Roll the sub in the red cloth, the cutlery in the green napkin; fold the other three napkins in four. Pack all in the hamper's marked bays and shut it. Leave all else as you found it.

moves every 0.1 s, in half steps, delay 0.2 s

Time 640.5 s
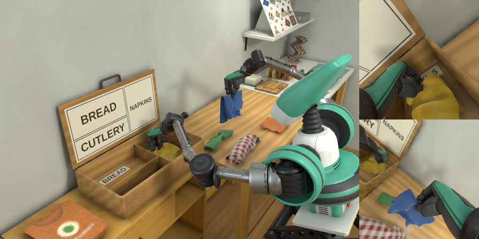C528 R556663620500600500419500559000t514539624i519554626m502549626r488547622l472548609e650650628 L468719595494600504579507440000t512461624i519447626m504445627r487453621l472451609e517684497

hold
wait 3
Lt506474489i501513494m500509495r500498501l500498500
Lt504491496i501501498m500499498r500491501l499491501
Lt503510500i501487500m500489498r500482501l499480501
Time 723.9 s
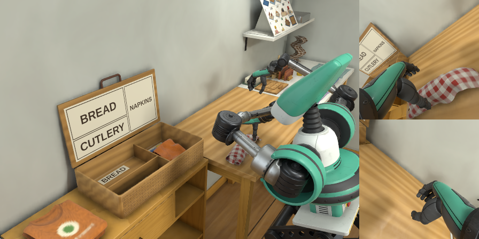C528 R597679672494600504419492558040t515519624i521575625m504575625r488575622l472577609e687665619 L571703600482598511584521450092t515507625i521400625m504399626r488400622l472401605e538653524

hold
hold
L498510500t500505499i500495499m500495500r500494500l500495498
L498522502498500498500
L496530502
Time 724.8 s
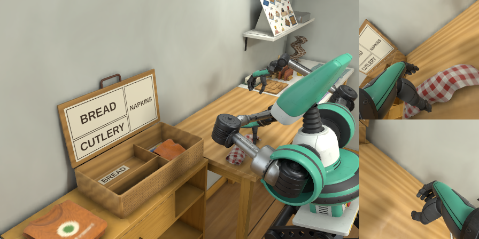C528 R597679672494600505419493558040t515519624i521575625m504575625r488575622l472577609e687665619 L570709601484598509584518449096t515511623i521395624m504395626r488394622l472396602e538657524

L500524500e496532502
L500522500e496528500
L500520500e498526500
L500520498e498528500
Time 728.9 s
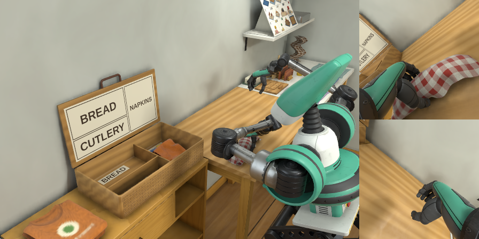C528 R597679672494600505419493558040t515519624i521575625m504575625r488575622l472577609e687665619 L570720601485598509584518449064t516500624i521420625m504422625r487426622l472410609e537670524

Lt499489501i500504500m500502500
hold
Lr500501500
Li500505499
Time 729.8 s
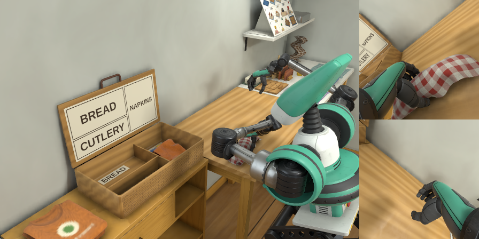C528 R597679672494600505419492558040t515519624i521575625m504575625r488575622l472577609e687665619 L570720601485598509584518449063t516499624i521420625m504422625r487425622l472410609e537670525

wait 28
L500494500
L500486500
L500482500
L500480498
L500478498
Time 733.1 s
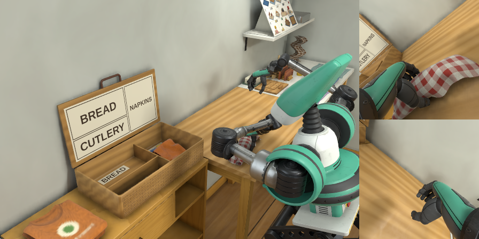C528 R597679672494600504419493558040t515519624i521575625m504575625r488575622l472577609e687665619 L570718601485598509584518449063t516499624i521420625m504422626r487425622l472410609e536669524

L500480500
L500480500
L502480500
L500480500
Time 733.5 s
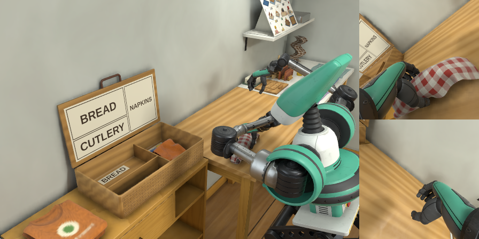C528 R597679672494600505419492558040t515519624i521575625m504575625r488575622l472577609e687665619 L570714601485598509584518449063t515499624i521420625m504422626r487425622l472410609e536668524

L500482500
L500482500
L500482498
L500486498
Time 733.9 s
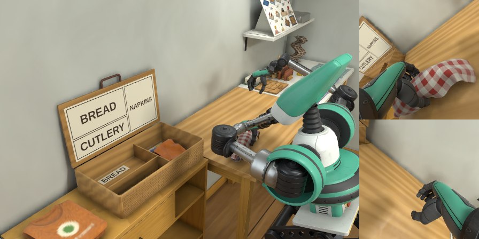C528 R597679672494600505419493558040t515519624i521575625m504575625r488575622l472577609e687665619 L570710601485598509584518449062t515499624i521420625m504422626r487425622l472410609e536666524

hold
hold
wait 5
L500476500e502472500
L498452500e502446496
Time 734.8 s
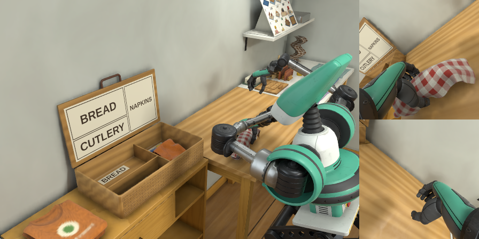C528 R597679672494600505419493558040t515519624i521575625m504575625r488575622l472577609e687665619 L570709601485598509584518449062t515499624i521420625m504422626r487425622l472410609e536666524

L494438500e501438492
L492442499e501438488
L488446499e503438486
L486450499e501444482
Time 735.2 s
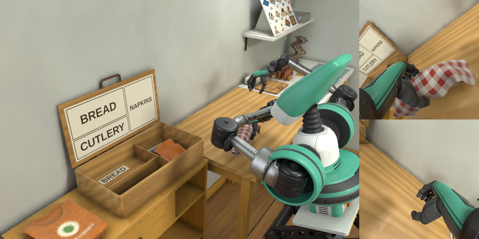C528 R597679672494600505419492558040t515519624i521575625m504575625r488575622l472577609e687666619 L569700601485598509584518449062t515498624i521420625m504422626r487425622l472410609e537654523

L484452499e503446482
L482456499e501456482
L476460496e492468477
L467462490500502498500e484478473
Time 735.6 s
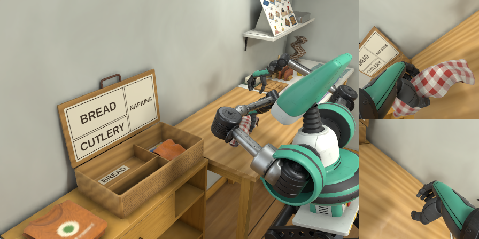C528 R597679672494600504419493558040t515519624i521575625m504575625r488575622l472577609e687665619 L566689601485598509584518449062t515498624i521420625m504422626r487425622l472410609e537643519

L457466483
L444464478
L436466473498502500500
L431470467
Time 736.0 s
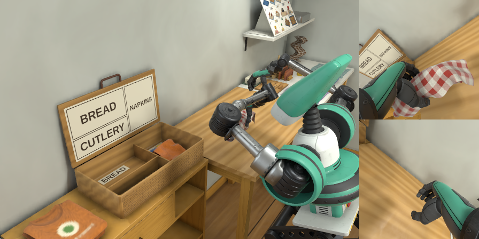C528 R597679672494600504419493558040t515519624i521575625m504575625r488575622l472577609e687666619 L559683599486599509584517448062t515498624i521420625m504422626r487425622l472410609e532640512

L425472465500502498500e459496439
L423476464e461498435
L423480464e465500434
L425488463498502500500
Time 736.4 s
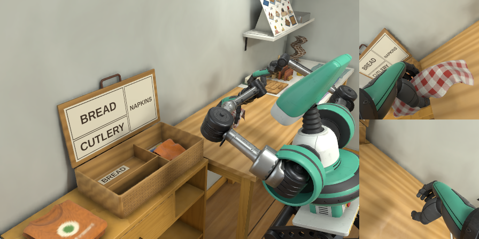C528 R597679672494600504419492558040t515519624i521575625m504575625r488575622l472577609e687665619 L544677592487599509583516447062t515498624i521420625m504422626r487425622l472410609e524639500

L427488465
L429490467500502498500
L427494465
L425494461500502500500
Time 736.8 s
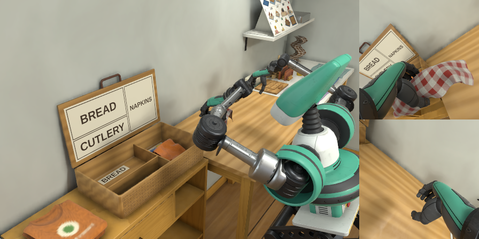C528 R597679672494600504419493558040t515519624i521575625m504575625r488575622l472577609e687666619 L528674585487599508583516446062t515498624i521420625m504422626r487425622l472410609e517642488

L423494460498502500500
L423494460
L421496460500502498500
L421496460
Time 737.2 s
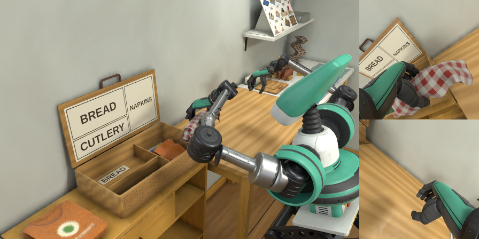C528 R597679672494600504419492558040t515519624i521575625m504575625r488575622l472577609e687666619 L512673577488599508582515445062t515498624i521420625m504422626r487425622l472410609e513646476

L421494458
L421496458500500500500
L423496460500502500500e499510456
L423496462e501506462
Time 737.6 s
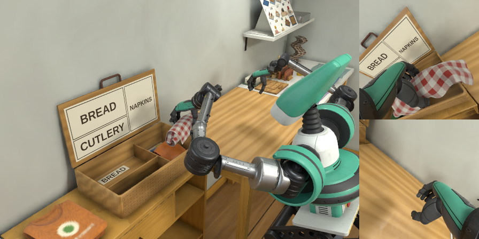C528 R597679672494600504419492558040t515519624i521575625m504575625r488575622l472577609e687666619 L495672568489599508582514444062t515498624i521420625m504422626r487425622l472410609e512650466

L425496461500502500500
L429498461
L431500465498502498500
L436498469
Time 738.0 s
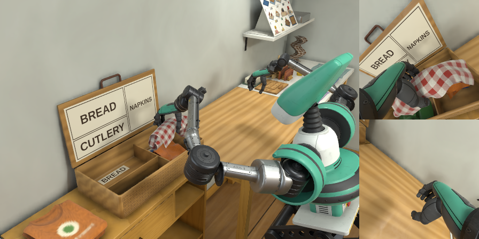C528 R597679672494600505419492558040t515519624i521575625m504575625r488575622l472577609e687665619 L477672559489599508581513443062t515498624i521420625m504422626r487425622l472410609e512652459

L438498469
L442498468500502500500
L442500470
L444502470
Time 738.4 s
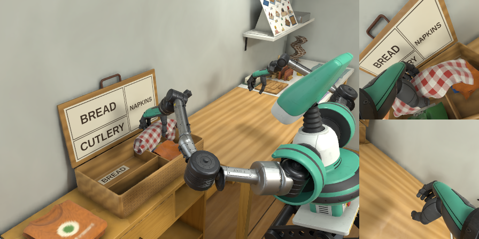C528 R597679672494600505419492558040t515519624i521575625m504575625r488575622l472577609e687665619 L464672553491599507580512441062t515498624i521420625m504422626r487425622l472410609e512654457

L444504472500500500500
L446504472e500498498
L448506474500502500500
L450506474
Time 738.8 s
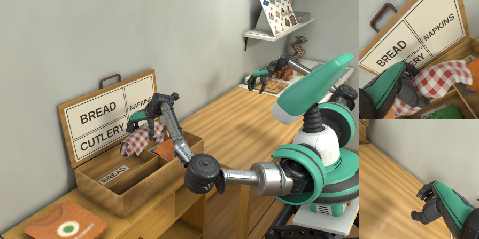C528 R597679672494600505419492558040t515519624i521575625m504575625r488575622l472577609e687665619 L454673547491599507580511441062t515498624i521420625m504422626r487425622l472410609e512655456

L450506476500502500500
L452508475
L454510477498500500500
L454510477
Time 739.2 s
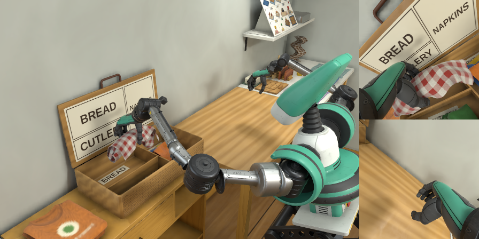C528 R597679672494600505419492558040t515519624i521575625m504575625r488575622l472577609e687665619 L443675542492599506579510440062t515498624i521420625m504422626r487425622l472410609e511656457

L456512479500502498500
L460510481
L475506488
L492500495
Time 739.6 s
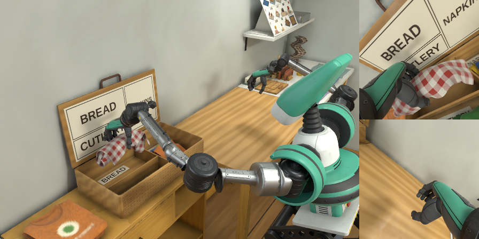C528 R597679672494600505419493558040t515519624i521575625m504575625r488575622l472577609e687665619 L433678537493600506579509439062t515498624i521420625m504422626r487425622l472410609e511657461

hold
hold
hold
hold
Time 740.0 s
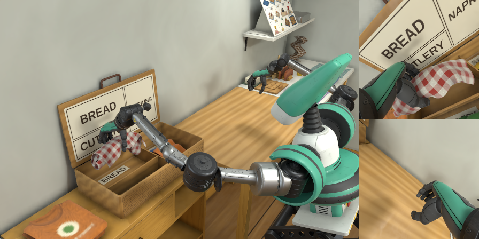C528 R597679672494600505419493558040t515519624i521575625m504575625r488575622l472577609e687665619 L431678536493600506579509439062t515498624i521420625m504422626r487425622l472410609e511657461

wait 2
L498510504
L492524507498500498500
L491532509
L493532509
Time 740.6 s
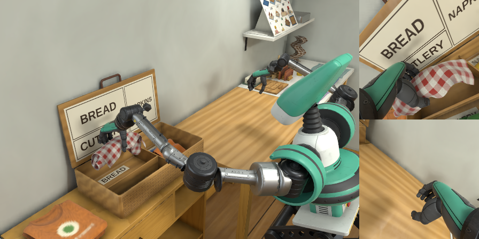C528 R597679672494600505419492558040t515519624i521575625m504575625r488575622l472577609e687665619 L431681537493600505579508439062t515498624i521420625m504422626r487425622l472410609e510658462

L494530506500502500500
L494532506
L494532504e498506504
L496532504
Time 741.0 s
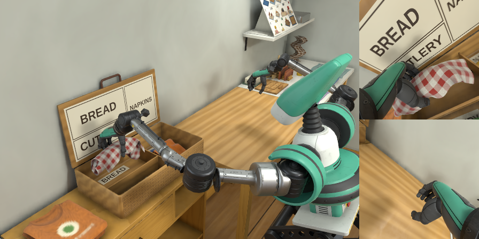C528 R597679672494600505419492558040t515519624i521575625m504575625r488575622l472577609e687665619 L429688539494600505578507438062t515498624i521420625m504422626r487425622l472410609e510661464

L496530500
L498532500498500498500
L498532500
L498532502
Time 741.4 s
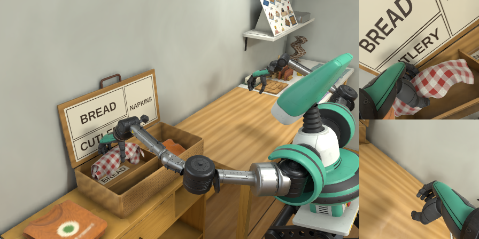C528 R597679672494600505419492558040t515519624i521575625m504575625r488575622l472577609e687665619 L428695539495600504578507438062t515498624i521420625m504422626r487425622l472410609e510662464

L498532502
L498532500
L500534500
L500532500500500498500
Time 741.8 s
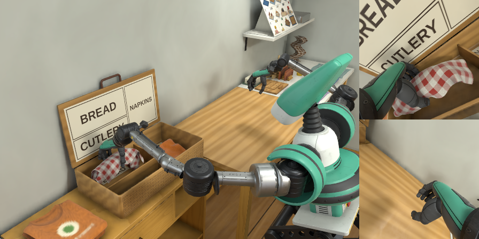C528 R597679672494600505419493558040t515519624i521575625m504575625r488575622l472577609e687665619 L428702540495600504578506438062t515498624i521420625m504422626r487425622l472410609e510665464

L500532500
L500530500
L500518500
hold
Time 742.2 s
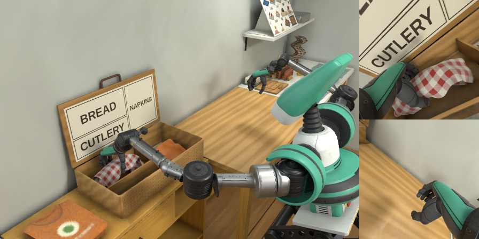C528 R597679672494600505419493558040t515519624i521575625m504575625r488575622l472577609e687665619 L428709540496600504578505438062t515498624i521420625m504422626r487425622l472410609e510668464

L502498500
hold
hold
hold
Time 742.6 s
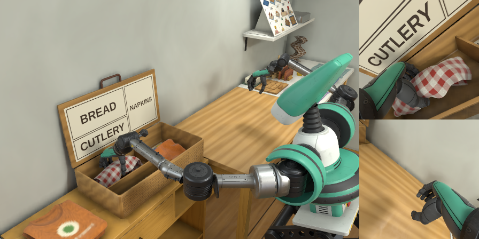C528 R597679672494600505419493558040t515519624i521575625m504575625r488575622l472577609e687665619 L428710540496600504578505438062t515498624i521420625m504422626r487425622l472410609e510669464

L500498500
hold
L500504500
L502510500
L502514500
L502514498
L500514498
